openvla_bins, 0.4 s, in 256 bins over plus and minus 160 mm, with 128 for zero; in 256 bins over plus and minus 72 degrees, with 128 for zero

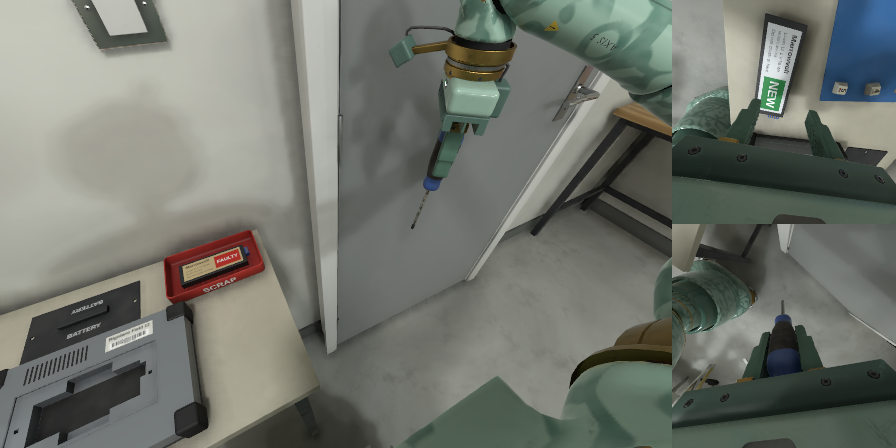R 156 -94 403, -1 68 73, 22 -71 67, 29. L -557 331 278, 1 67 74, -38 -68 62, 58. Base. Camera 504, 0 -68 -73

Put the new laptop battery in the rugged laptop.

128 128 128 128 128 128 1 118 140 120 128 128 128 133 128 128 128
